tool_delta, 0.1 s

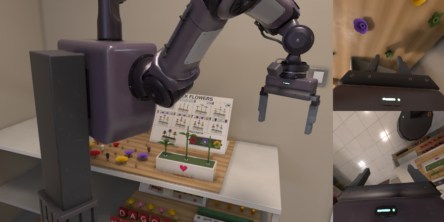R 312 223 660, 0 100 0, -70 0 71, 110. L -108 562 1540, 18 98 -1, 4 0 100, 50. Base. Camera 622, 1 29 96, 100 -3 0

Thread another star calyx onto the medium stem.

R500500501500500500500 L500501502 B500500500
